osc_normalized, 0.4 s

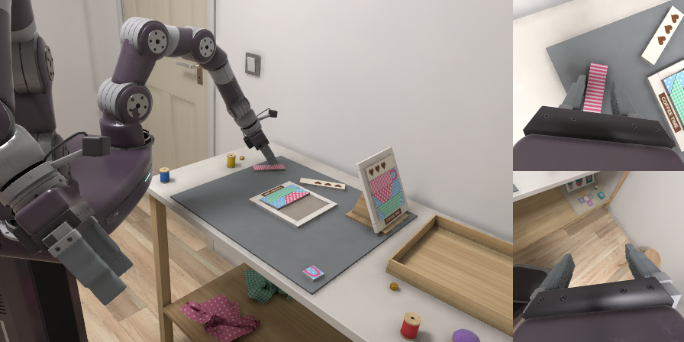R 285 -382 1096, 67 -12 -73, 31 -85 43, 94. L 409 558 852, 52 16 -84, 30 -96 0, 47. Base. Camera 486 -745 1432, -9 90 -44, 99 12 5

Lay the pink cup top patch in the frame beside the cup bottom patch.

[0.000, 0.000, 0.000, 0.000, 0.000, 0.000, -1.00, 0.002, 0.010, -0.118, 0.000, 0.000, 0.000, 0.01, 0.000, 0.000, 0.000]
